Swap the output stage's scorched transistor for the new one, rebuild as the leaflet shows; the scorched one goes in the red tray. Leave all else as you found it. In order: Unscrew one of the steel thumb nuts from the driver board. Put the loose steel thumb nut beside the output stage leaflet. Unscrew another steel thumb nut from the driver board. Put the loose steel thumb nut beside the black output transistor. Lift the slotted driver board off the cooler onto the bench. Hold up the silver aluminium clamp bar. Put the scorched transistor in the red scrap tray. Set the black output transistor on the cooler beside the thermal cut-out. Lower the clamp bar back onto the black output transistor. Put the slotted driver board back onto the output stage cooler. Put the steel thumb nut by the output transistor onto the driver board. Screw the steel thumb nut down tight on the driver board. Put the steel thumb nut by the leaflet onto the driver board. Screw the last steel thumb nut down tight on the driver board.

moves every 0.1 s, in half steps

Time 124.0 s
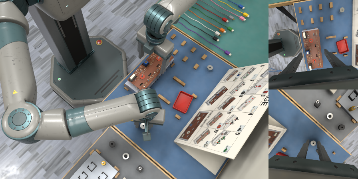C567 R511726306500600501401500514036e427654291 L519705365500600500577500436099e567649434

hold
R499496502
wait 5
R500496503 L502498504
hold
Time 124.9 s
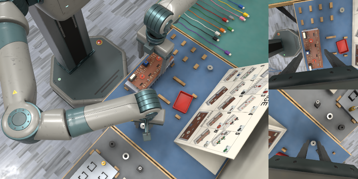C567 R511725306500600501401500514036e427654291 L520705365500600500577500436099e567649434

hold
hold
hold
R500476503e509486502
R500450503e507468501 L497502503
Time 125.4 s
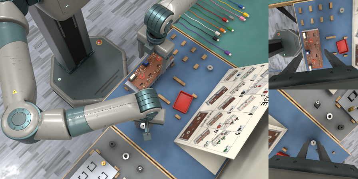C567 R511723306500600501401500514036e427653291 L520705365500600500577500436099e567649434

R500418503 L497520503
R497404503 L497540503499500502500
R499408502 L499550502
R500426503 L499548502e499526502
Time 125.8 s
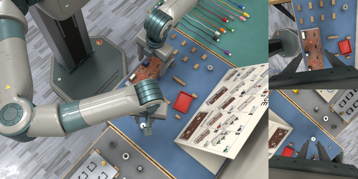C567 R511710306500600501401500514036e427645291 L519711365500600500577500436099e567653435

R500456503 L499532502
L500514503
R499492502
hold
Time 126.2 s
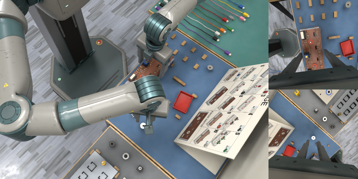C567 R511704306500600501401500514036e427642291 L519715365500600500577500436099e568654435

hold
L499500502500500500460
L499500502500500500460
L499498502500500500460
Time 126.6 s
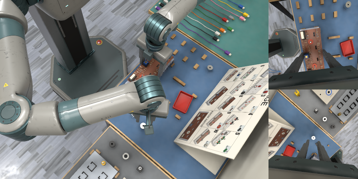C567 R511704306500600501401500514036e427642291 L519715365499600500577500436083e567654435

L499498502500500500490
L499498502500500500490
L500498503500500500490
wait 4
L497484503
L499472502
L499462502
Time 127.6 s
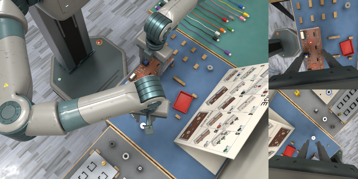C567 R511704306500600501401500514036e427642291 L519713365499600500577501436083e567653435

L499464502
L500472503
L500480503
L500486503500498500500
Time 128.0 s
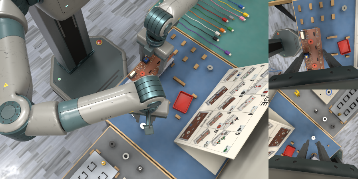C567 R511704306500600501401500514036e427642291 L519708365499600500577500436083e568650435

L500488503500494500500
L500486503500488500500
L502484504500482500500
L506484508500474500500
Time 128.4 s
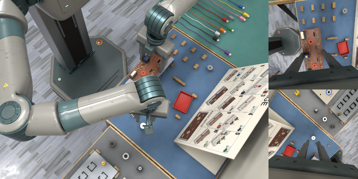C567 R511704306500600501401500514036e427642291 L520706365499600500579501439083e568649435

L513484513500470500500
L520484519500466500500
L529486524500464500500
L535488529500464500500
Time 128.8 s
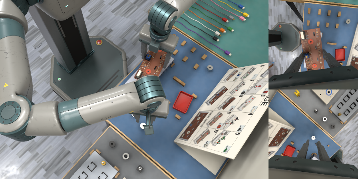C567 R511704306500600501401500514036e427642291 L522704367499600500590500456083e569648438

L540492533500464500500
L543494536500464500500
L545496537500464500500
L541498535501464498500
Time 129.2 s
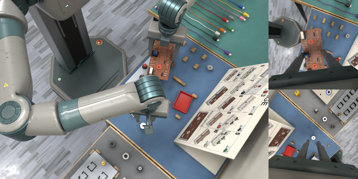C567 R511704306500600501401500514036e427642291 L531703374499600500598500480083e573648447

L538498532501464498500
L537498531500464500500
L538498529500464500500
L540498530500464500500
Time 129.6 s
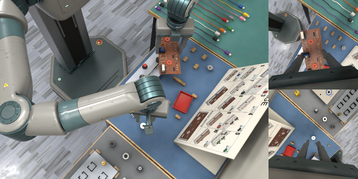C567 R511704306500600501401500514036e427642291 L538703379500600500600500502083e576648454

L538498532500464500500
L537498531500464500500
L537498531500464500500e509494539
L538496529500464500500
